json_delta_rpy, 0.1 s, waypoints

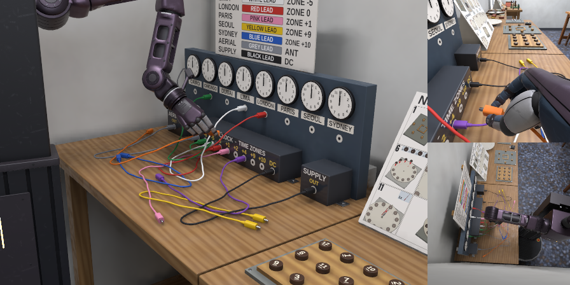R -56 -531 110, -4 -65 -76, -100 7 -1, 2, tips 12 29 104, 15 49 105, 6 37 54, -8 34 48, -17 33 44. Base. Camera -1236 -51 492, 88 -36 -31, -38 -93 0

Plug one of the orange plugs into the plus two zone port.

{"arm": {"position": {"x": 13.2, "y": -21.8, "z": -16.3}, "rotation": {"roll": -0.9, "pitch": 0.4, "yaw": 7.5}, "grip": 0.01, "thumb": {"thumb_x": 2.1, "thumb_y": 14.2, "thumb_z": -5.0}, "index": {"index_x": 0.6, "index_y": -14.7, "index_z": -6.0}, "middle": {"middle_x": 0.0, "middle_y": 1.0, "middle_z": -1.0}, "ring": {"ring_x": -0.1, "ring_y": 0.4, "ring_z": -0.4}, "little": {"little_x": 0.0, "little_y": 1.0, "little_z": -1.0}}, "base": {"forward": 0.1, "left": -0.4, "turn_left": 0.0}}
